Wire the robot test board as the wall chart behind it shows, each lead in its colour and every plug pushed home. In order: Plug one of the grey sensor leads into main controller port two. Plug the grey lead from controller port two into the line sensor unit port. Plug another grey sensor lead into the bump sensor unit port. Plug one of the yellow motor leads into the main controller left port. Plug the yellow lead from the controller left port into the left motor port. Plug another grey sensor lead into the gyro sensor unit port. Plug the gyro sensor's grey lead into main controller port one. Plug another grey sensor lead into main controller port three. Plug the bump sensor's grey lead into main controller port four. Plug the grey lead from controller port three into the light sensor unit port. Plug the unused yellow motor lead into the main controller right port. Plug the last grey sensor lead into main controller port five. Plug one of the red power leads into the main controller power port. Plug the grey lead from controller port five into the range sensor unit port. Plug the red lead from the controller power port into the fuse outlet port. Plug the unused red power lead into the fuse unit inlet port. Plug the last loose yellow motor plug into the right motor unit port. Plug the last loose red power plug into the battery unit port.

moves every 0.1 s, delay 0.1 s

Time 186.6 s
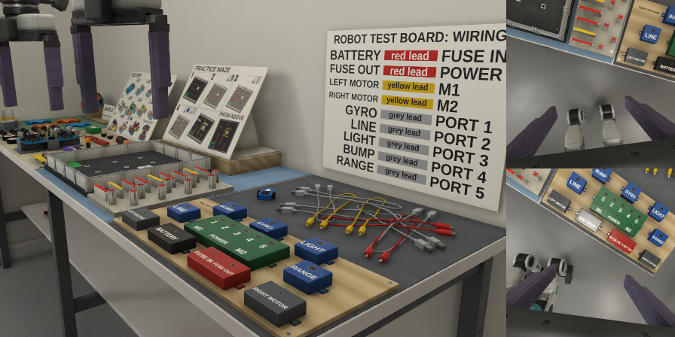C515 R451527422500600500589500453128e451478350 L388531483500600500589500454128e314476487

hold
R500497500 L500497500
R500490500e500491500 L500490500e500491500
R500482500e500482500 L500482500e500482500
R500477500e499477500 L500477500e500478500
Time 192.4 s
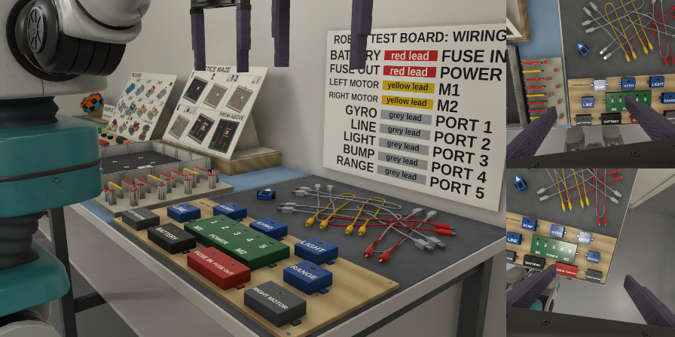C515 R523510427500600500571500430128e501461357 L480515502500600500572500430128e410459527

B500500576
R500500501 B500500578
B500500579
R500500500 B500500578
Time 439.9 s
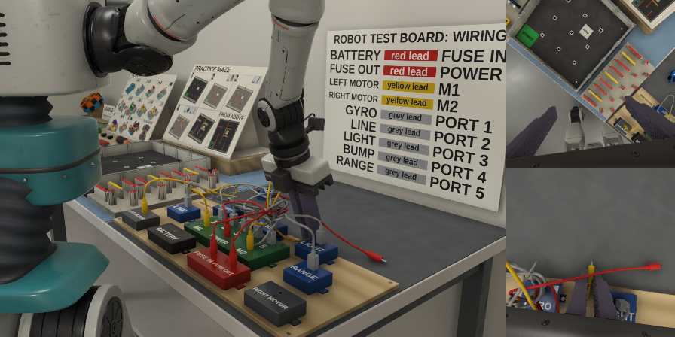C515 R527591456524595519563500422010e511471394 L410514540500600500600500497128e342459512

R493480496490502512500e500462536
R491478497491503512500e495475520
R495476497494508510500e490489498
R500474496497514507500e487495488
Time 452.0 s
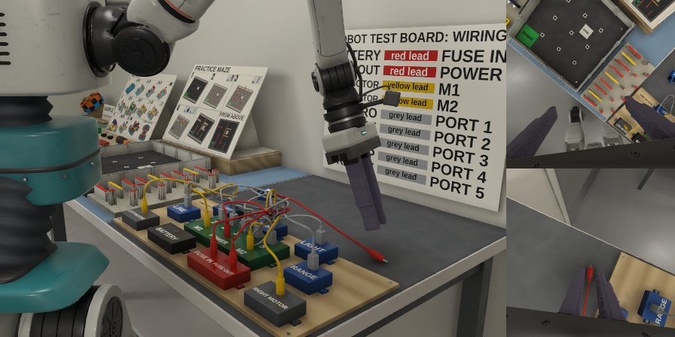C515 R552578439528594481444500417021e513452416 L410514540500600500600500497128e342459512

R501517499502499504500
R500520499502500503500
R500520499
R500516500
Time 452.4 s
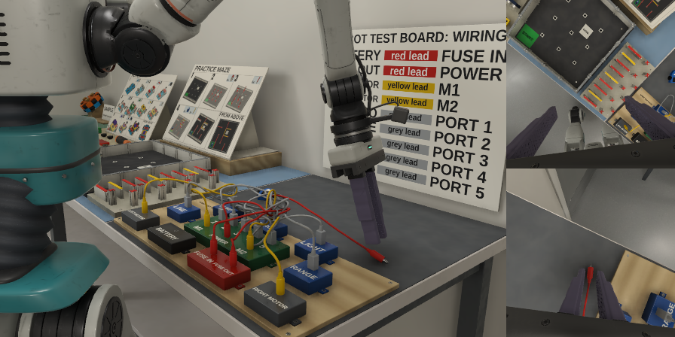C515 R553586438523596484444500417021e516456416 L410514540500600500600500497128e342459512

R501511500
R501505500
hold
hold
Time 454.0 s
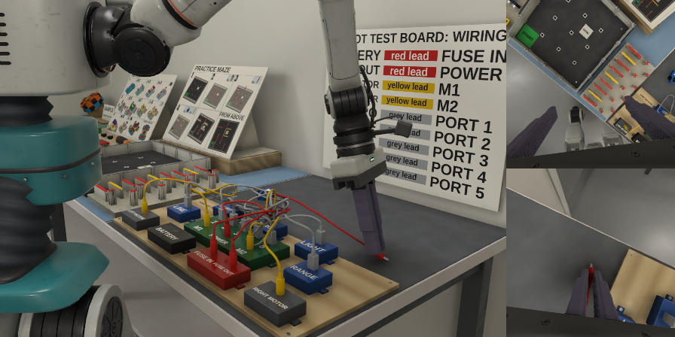C515 R553589438520597486444500417010e517458417 L410515540500600500600500497128e342459512

R496472495509501514500
R493470493510500516500
R490472493512498517500
R487474491512498517500
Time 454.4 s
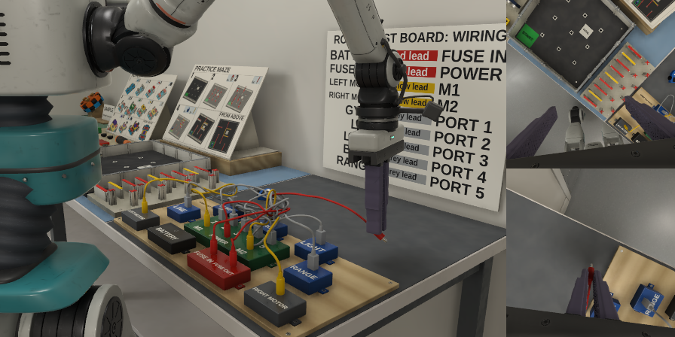C515 R551577435501600499443500418010e508458401 L410515540500600500600500497128e342459512

R484476490511497517500
R481478490510495517500
R477480490510494517500
R474483490509493517500
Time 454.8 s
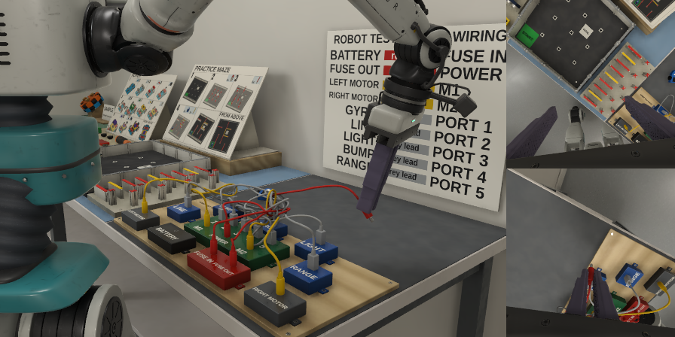C515 R544566431475596516447500415010e503465390 L410514540500600500600500497128e342459512

R470485491508493515500
R467488493507494514500
R463490495506494513500e497494501
R461492496505493513500e500483510
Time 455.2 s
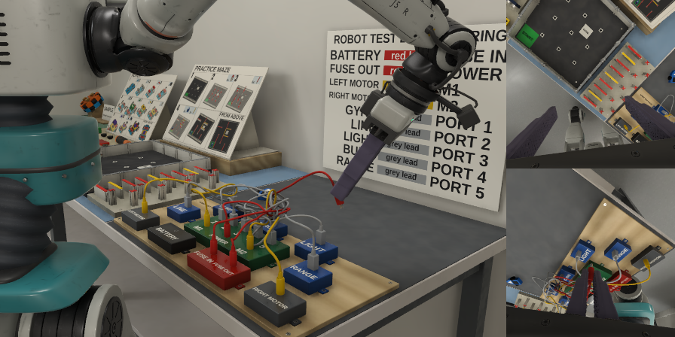C515 R531559428452584524456501410010e501469385 L410515540500600500600500497128e342459512

R459494500504493512500e501480514
R457496503504493511500e501481514
R457498506503493509500e501481515
R457500510502494507500e501482515
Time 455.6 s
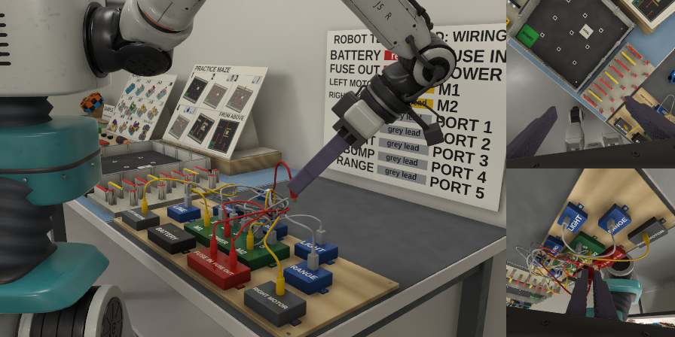C515 R513556427435573524465500406010e501461390 L410515540500600500600500497128e342459512

R457503515502494505500e501486513
R458505519501493503500
R460507522501493503500
R462508524501494503500
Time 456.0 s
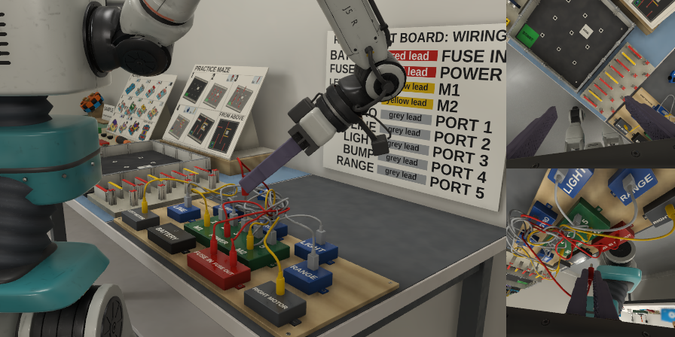C515 R494558434428567519475500403010e501455396 L410514540500600500600500497128e342459512

R465508523501495502500
R470507521500495501500
R480505515500497500500
R488503509500498500500
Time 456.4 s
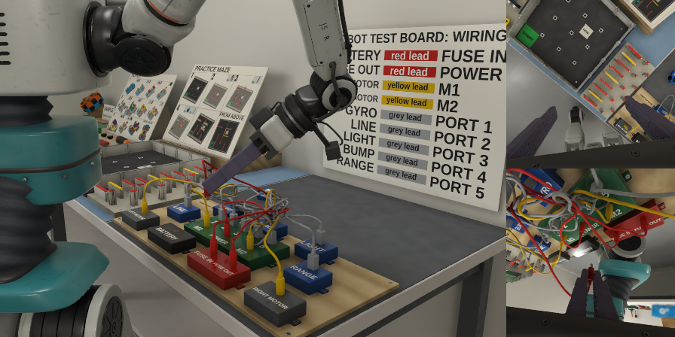C515 R478561443424564512484500401010e506456399 L410514540500600500600500497128e342459512

R495501504
R499500501
hold
hold
R498501502
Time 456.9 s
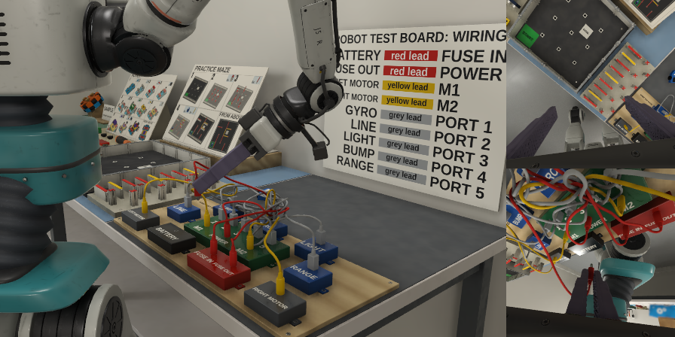C515 R475562446424564511486500401010e507457400 L410514540500600500600500497128e342459512

R494502505
R489505509
R484508512
R482512514501501499500
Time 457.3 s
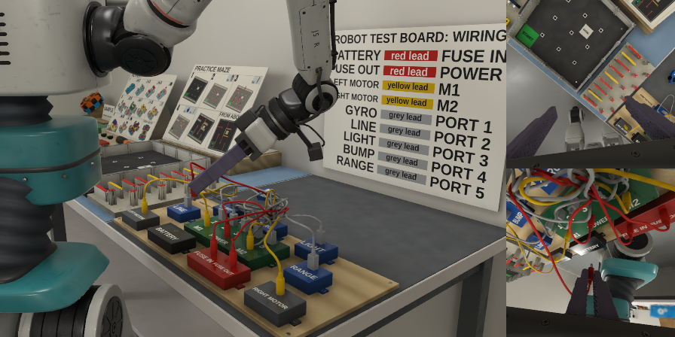C515 R472563448424564511486500401010e508458401 L410514540500600500600500497128e342459512

R483515514
R486517511
R489517508500500500500
R493513506
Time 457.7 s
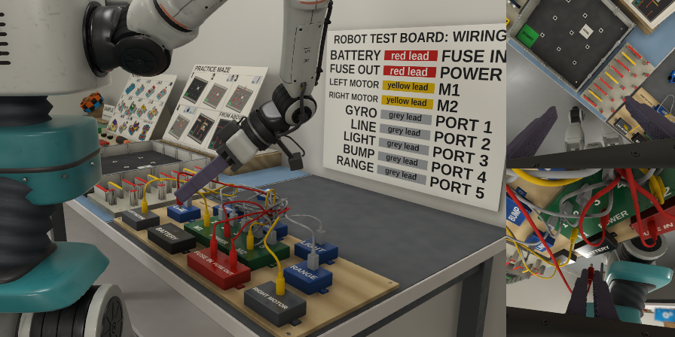C515 R465569454424564512485501401010e515463406 L410514540500600500600500497128e342459512

R496509503
hold
R500501500
hold
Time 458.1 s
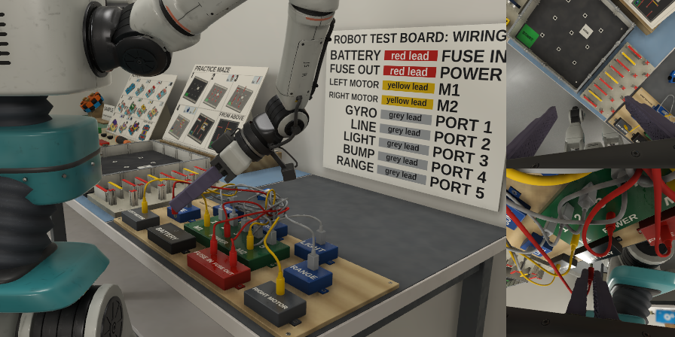C515 R462574455424564512485501401010e518466408 L410514540500600500600500497128e342459512

hold
R500506500
R500512500499499500500
R500513500
R500512499
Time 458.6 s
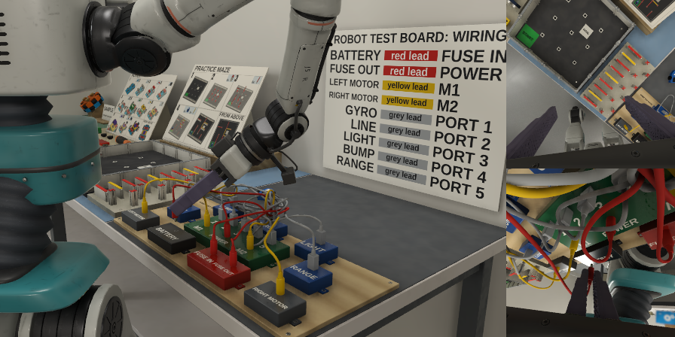C515 R462576455424564512485501401010e520468410 L410514540500600500600500497128e342459512

R500511499
R500510500
R501509501
R501509501
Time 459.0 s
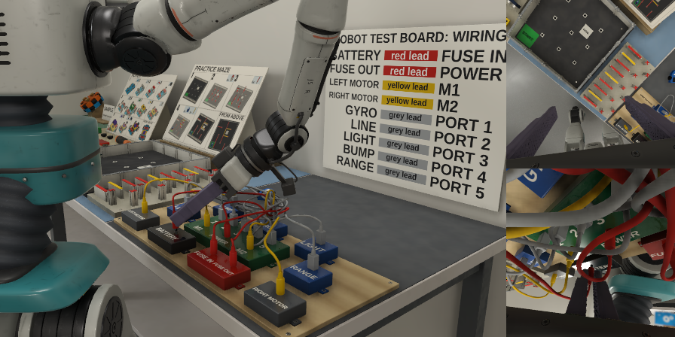C515 R462581455424564511486500401010e523472412 L410514540500600500600500497128e342459512

R501509501
R501508501
R501509501
R501511501
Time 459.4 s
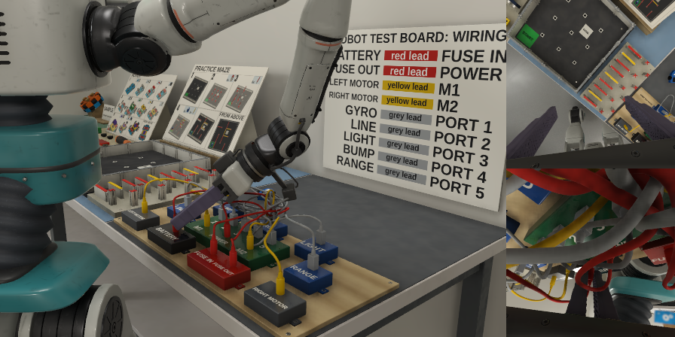C515 R462583455423563510486500401010e524474413 L410514540500600500600500497128e342459512

hold
hold
hold
R500506500
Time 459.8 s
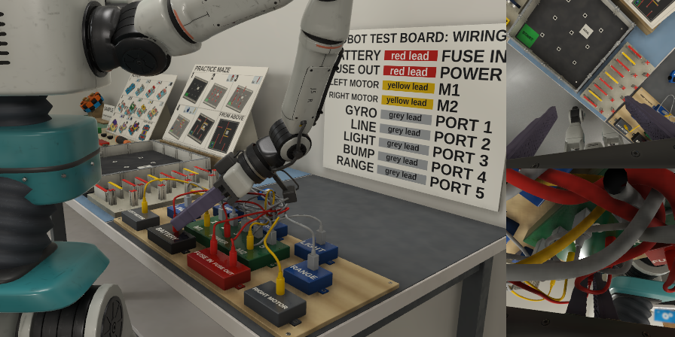C515 R462583455422562511486500401010e525475414 L410515540500600500600500497128e342459512

R500502500
R500500501
R500498501
hold
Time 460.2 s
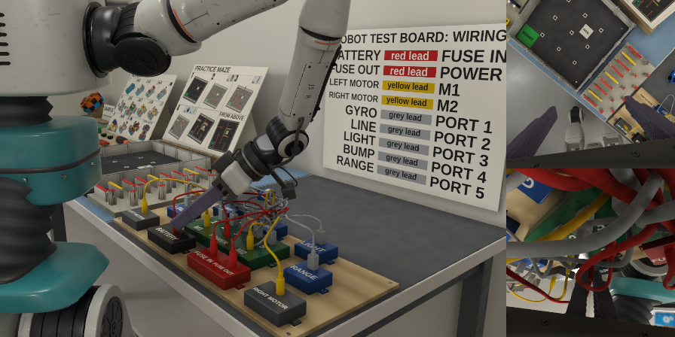C515 R462583455424564510486500401010e524474413 L410515540500600500600500497128e342459512

hold
R500499500
R500501500500500501511
hold
hold
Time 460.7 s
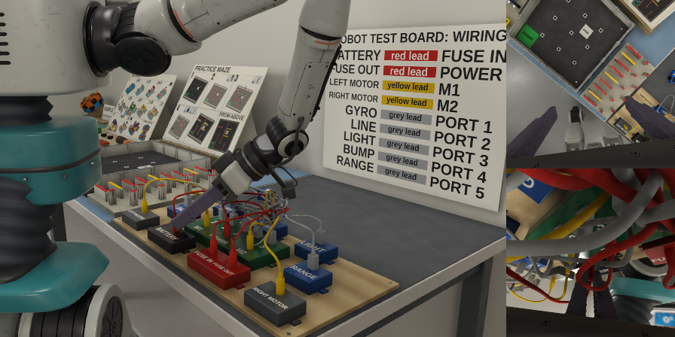C515 R462583455424564510486499401010e524474414 L410514540500600500600500497128e342459512

hold
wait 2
R501500500
R504497500
R509493499
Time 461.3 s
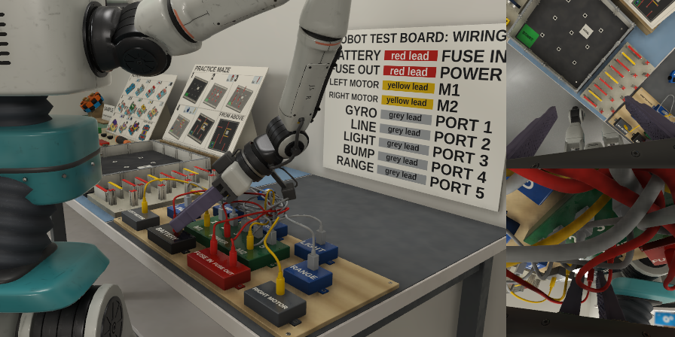C515 R463583455424564510486499401021e524474414 L410514540500600500600500497128e342459512

R516487498
R521482497
R520477497
R515473498500500500536
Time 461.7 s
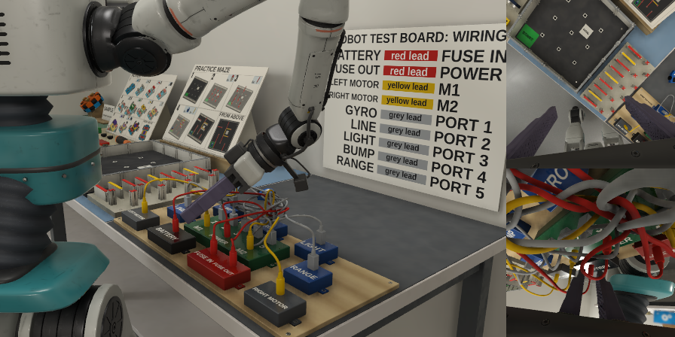C515 R469578455424564510486499401021e521469410 L410514540500600500600500497128e342459512

R508468499
R503464499500500500540
R500463500500500501540e476483483
R499466500501500501540e476492478
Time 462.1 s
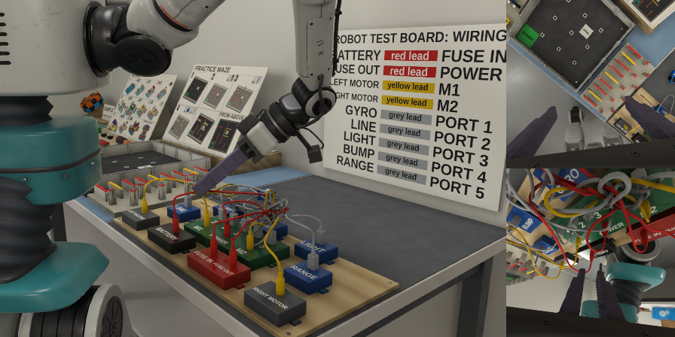C515 R474566454425565510486499401021e511460404 L410514540500600500600500497128e342459512

R499476500501500501540e482499480
R499485500500500501540e490502487
R500493500500500501540e497502494
R500499501500500500540e500501498
